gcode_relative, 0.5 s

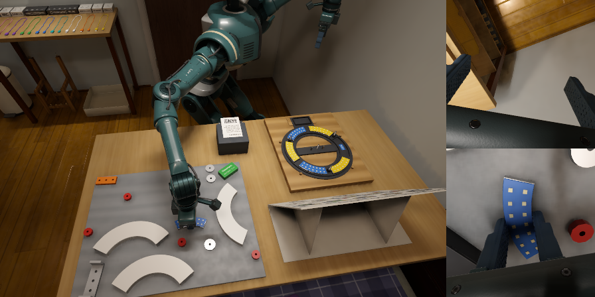R 240 -760 28, 0 0 -100, 50 -86 0, 29. L 389 150 266, 0 0 -100, 0 100 0, 110. Base. Camera 481 -1032 792, -28 59 -76, 90 44 1

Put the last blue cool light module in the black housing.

T1 G91 G1 X11.8 Y17.3 Z59.1 A0.0 B0.0 C-3.0 S0.0
